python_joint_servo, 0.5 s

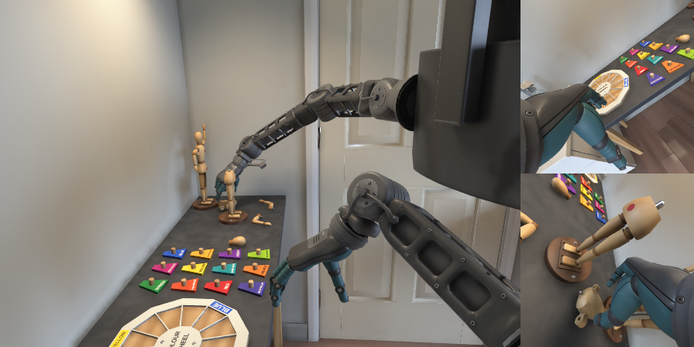R joints 12 89 -50 56 -16 38 65, 403 -785 59, 20 -31 -93, 85 52 1, 39, tips 15 10 124, 15 84 125, 6 43 74, -10 40 66. L joints 40 32 -66 130 23 -87 53, 389 0 136, 0 -2 -100, -90 43 -1, 96, tips 15 12 123, 21 -106 124, 4 -106 125, -13 -107 122. Torso joints 448. Camera 607 481 524, -26 -92 -28, -96 28 -5
right.servo_j([0.208, 1.553, -0.870, 0.976, -0.271, 0.667, 1.139])
right.gripper.move(0.039)
right.move_thumb(0.015, 0.010, 0.124)
right.move_index(0.015, 0.084, 0.125)
right.move_middle(0.006, 0.043, 0.074)
right.move_ring(-0.010, 0.040, 0.066)
left.servo_j([0.700, 0.553, -1.154, 2.277, 0.401, -1.520, 0.928])
left.gripper.move(0.096)
left.move_thumb(0.015, 0.012, 0.123)
left.move_index(0.021, -0.106, 0.124)
left.move_middle(0.004, -0.106, 0.125)
left.move_ring(-0.013, -0.107, 0.122)
torso.move(0.448)

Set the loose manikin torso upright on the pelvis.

right.servo_j([0.295, 1.406, -0.844, 0.774, -0.412, 0.757, 1.135])
right.move_thumb(0.016, 0.010, 0.124)
right.move_index(0.016, 0.083, 0.125)
right.move_middle(0.006, 0.044, 0.073)
